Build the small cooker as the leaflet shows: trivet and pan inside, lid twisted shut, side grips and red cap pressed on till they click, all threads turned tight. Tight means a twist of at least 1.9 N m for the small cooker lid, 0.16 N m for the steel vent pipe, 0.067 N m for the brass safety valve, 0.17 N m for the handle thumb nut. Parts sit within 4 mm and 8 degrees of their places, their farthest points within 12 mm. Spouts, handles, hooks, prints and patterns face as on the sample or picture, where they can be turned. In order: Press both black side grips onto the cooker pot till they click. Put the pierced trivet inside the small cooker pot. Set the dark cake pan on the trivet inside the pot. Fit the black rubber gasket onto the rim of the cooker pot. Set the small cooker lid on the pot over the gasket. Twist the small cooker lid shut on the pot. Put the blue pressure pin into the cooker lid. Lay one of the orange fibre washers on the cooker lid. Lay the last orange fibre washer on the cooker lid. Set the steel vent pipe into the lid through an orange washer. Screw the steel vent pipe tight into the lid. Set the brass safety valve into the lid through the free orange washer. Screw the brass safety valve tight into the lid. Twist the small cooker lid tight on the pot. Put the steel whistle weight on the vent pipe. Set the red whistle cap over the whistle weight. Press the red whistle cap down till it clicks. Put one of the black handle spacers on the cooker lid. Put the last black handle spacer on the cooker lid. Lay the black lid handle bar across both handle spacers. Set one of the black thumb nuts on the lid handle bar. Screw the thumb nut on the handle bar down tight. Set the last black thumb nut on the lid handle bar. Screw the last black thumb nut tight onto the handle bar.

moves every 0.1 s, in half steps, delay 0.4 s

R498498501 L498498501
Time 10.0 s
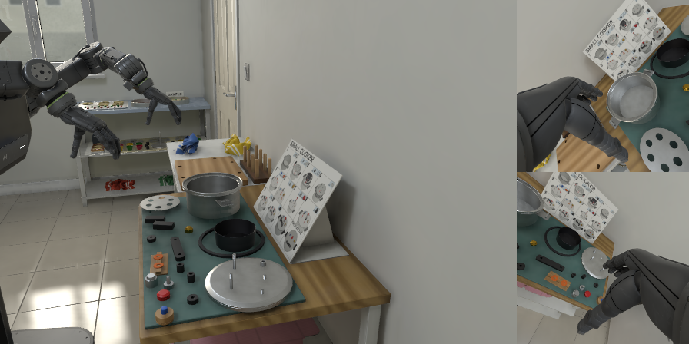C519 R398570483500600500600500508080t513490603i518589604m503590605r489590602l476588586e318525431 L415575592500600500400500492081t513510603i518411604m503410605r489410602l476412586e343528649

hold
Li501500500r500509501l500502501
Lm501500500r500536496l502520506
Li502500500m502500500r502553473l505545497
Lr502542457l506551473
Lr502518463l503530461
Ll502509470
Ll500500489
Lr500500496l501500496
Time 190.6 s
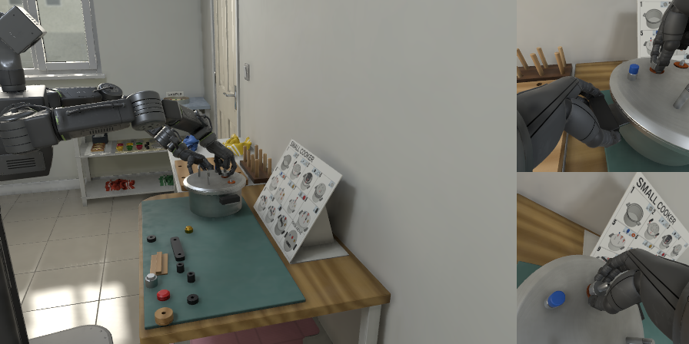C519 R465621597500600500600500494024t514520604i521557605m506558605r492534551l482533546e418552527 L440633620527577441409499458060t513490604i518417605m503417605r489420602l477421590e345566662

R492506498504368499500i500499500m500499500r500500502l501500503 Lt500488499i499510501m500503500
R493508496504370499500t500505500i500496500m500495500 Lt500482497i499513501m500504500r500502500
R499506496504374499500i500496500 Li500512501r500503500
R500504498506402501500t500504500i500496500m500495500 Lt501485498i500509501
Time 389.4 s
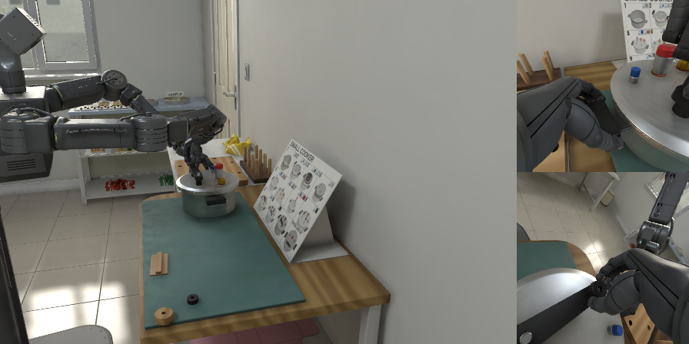C519 R437614599499600501425499566023t513520605i520557605m506556605r492534555l482533550e420567521 L441632621517577438404500474060t513497605i518424605m503424605r489424602l477423591e353553655

R494498499498568500500t501517496i499494498m499491497r500500498l500501498e513482437
R492496498499608498500t502523493i498491497m499489496l501500498
R492494498500630498500t503524492i498489496m500489495r500500497l501500498
R496494499504634501500t503526490i498488495m500488494l501500498e500420438
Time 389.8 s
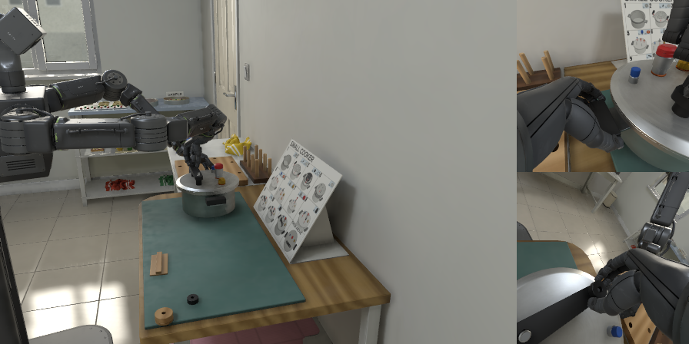C519 R437614599500600500427500568022t513519605i520554606m505555605r492534555l482533550e420567521 L441632621517577438404500474060t513497605i518424605m503424605r489424602l477423591e353553655

R501494502506630501500t504527490i499487495m500487494r500500498 Li500503501
R503492503506626501500r500500498l500500498e487410503
R502492500504622499500r500500498l500500498e487436520
R500494500502624499500t502518494i498492497m499492496l500500499 Li500503500
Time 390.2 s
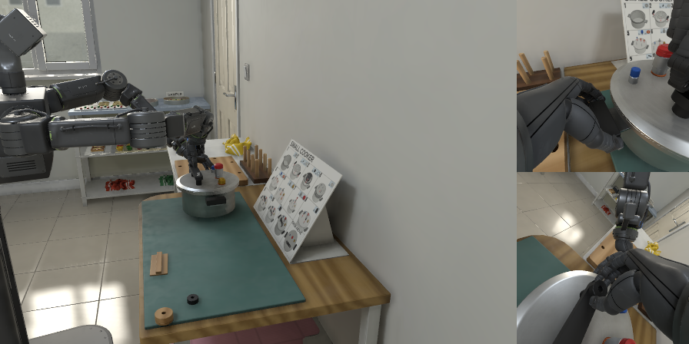C519 R437614599501600498495502600018t512522604i519554605m505553605r492533552l483533547e421558507 L441632621517577438404500474060t512498604i518424605m503424605r489424602l477423591e353553655

R496496499502630499500t500504499i499498499m500498499r500500501l500500501 Lt500495500
R497496497503622497500t500499500i500501500m500501500
R497496497503584497500t500499500i500501500m500501500
R496494499502530499500
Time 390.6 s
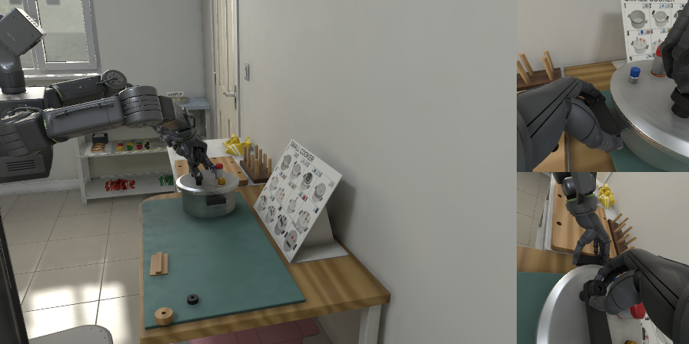C519 R437614599499600498554502584019t512522604i521554605m506553605r492533550l482533545e419546508 L441632621517577438404500474060t512497604i518424606m503424605r489424602l477423591e353553655

R500488500500460500500t501500500i500501500e503498478
R502484500500406500500t501496500i500505500m500505500e507504450
R502486500500380500500t501491499i500510500m500512499r500500502l500500501e509512445
R500492502502374500500t501492500m500510500
